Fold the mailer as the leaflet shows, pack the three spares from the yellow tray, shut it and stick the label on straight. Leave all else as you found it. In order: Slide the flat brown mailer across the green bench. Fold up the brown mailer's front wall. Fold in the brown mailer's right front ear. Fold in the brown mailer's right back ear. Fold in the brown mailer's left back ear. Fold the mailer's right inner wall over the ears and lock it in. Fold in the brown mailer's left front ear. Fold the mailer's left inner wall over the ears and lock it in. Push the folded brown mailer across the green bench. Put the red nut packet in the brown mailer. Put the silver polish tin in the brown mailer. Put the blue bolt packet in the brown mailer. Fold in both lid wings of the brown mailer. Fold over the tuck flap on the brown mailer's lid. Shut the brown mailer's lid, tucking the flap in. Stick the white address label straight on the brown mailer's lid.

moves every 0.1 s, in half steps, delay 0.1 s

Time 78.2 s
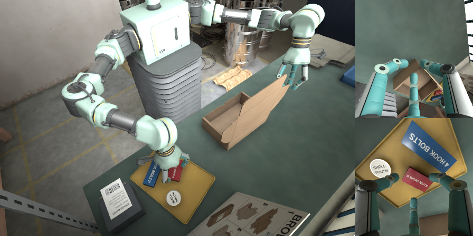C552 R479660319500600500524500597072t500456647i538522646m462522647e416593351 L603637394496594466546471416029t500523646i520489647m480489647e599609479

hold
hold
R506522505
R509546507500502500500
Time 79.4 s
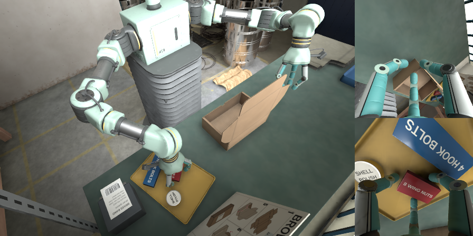C552 R481673320500600500525500597072t500456647i538522646m462522646e418600351 L603637394496594466546471416029t500523646i520489647m480489647e599609479

Rt500512500i490494500m510494500
Rt500512500i490494500
Rt500512500i490494500m510494500
Rt500501500i499499500m501499500
Rt500503498i495497498m505497498
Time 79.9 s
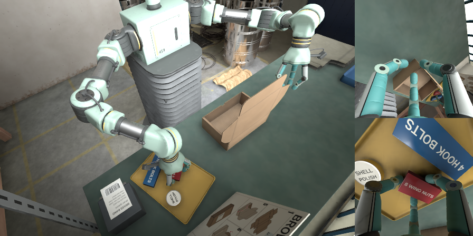C552 R481673320500600500525500597054t500467647i532518647m469518647e418600351 L603637394496594466546471416029t500523646i520489647m480489647e599609479

Rt500506497i490495496m510495496
Rt500507497i489494496m511494496
hold
hold
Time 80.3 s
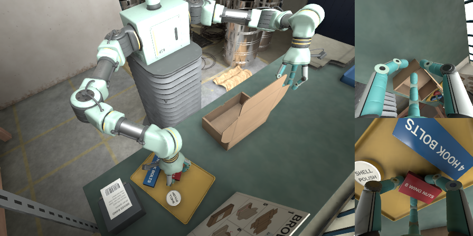C552 R481673320500600500525500597052t500468646i531517646m469517646e418600351 L603637394496594466546471416029t500523646i520489647m480489647e599609479

hold
Ri490496497m510496497
hold
R500496502
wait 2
R500470504
R503444506
R518422522498490500500
R534420542500478500500
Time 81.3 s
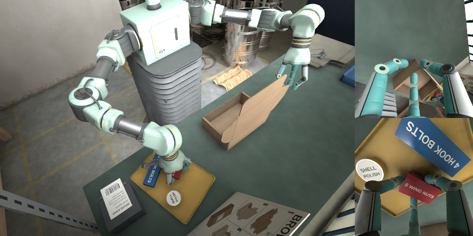C552 R482666321500600500524500597052t500468646i531517646m469517646e418596351 L603637394496594466546471416029t500523646i520489647m480489647e599609479

R556428564500464500500
R570440578500458500500
R583452589500456500500
R589460594500456500500
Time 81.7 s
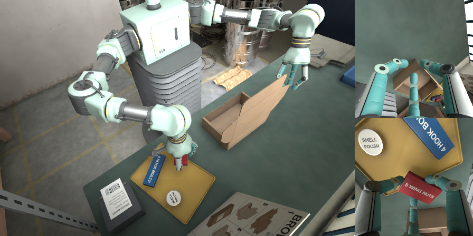C552 R492656332500600500502500600052t500468646i531517646m469517646e424590351 L603637394496594466546471416029t500523646i520489647m480489647e599609479

R594466596500458500500
R596470597500460500500
R598474597500462500500
R599476595500464500500
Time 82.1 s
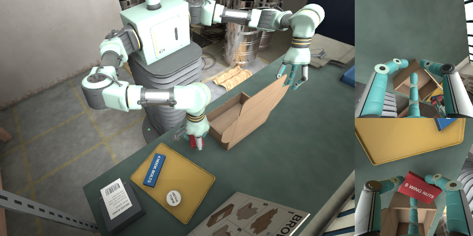C552 R508651347500600499479500598052t500468646i531517646m469517646e438586353 L603637394496594466546471416029t500523646i520489647m480489647e599609479

R601478593502464500500
R603482591502464498500
R605484590500464498500
R607488588500464498500
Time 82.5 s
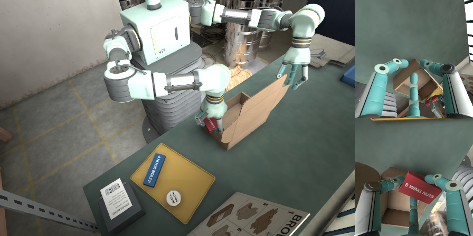C552 R525649362500600500459500591052t500468646i531517646m469517646e455584357 L603637394496594466546471416029t500523646i520489647m480489647e599609479

R610490584500462500500
R610494582500460500500
R609498576500458498500i489496497m511497497
R605504571500456498500
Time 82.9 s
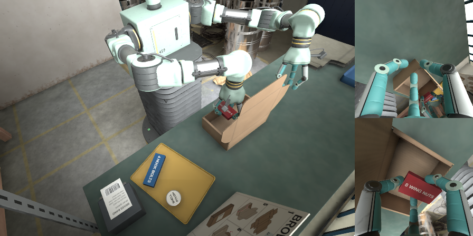C552 R544648376499600500440500580052t500468646i531517646m470517646e474583367 L603637394496594466546471416029t500523646i520489647m480489647e599609479

R600514563500458498500
R589520552500462498500
R561518535500474498500
R530510517
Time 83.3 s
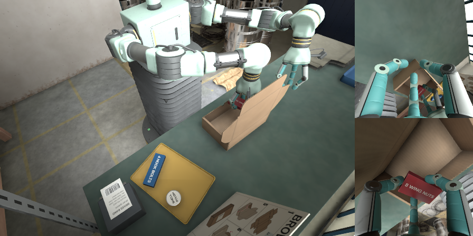C552 R559651385500600500424500565052t500468645i531517646m470518646e489586378 L603637394496594465546471416029t500523646i520489647m480489647e599609479

hold
hold
hold
hold
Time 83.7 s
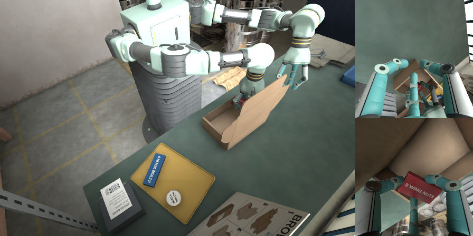C552 R561652385500600500423500564052t500468645i531517646m470518646e490587379 L603637394496594466546471416029t500523646i520489647m480489647e599609479

hold
hold
hold
R494496499
Rt500505499i488497497m511496497
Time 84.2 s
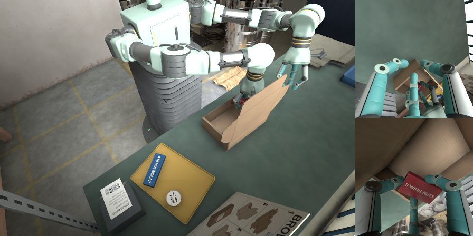C552 R561652385500600500423500564052t500468645i531517646m470518646e490587379 L603637394496594465546471416029t500523646i520489647m480489647e599609479

hold
hold
R494514499
R492534499
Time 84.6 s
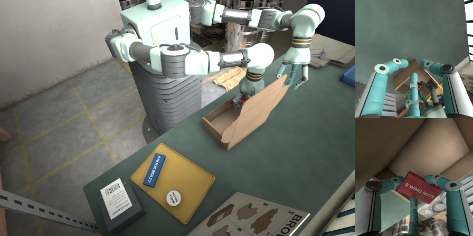C552 R560652385500600500423500564052t500468646i530518646m470518646e490587379 L603637394496594465546471416029t500523646i520489647m480489647e599609479

R490560499
R494574499
R496578500
R496572502
